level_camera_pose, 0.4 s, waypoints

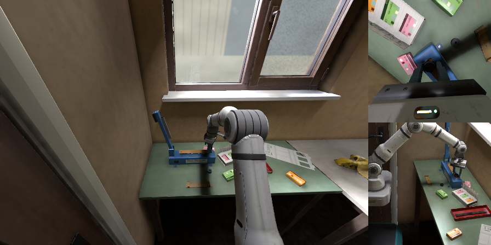R 175 585 625, 0 100 -1, -49 0 -87, 35. Camera 688, 0 51 86, 100 0 0
R544646406500600499451500413035

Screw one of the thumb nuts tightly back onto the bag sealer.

R544646406500600499450500413022
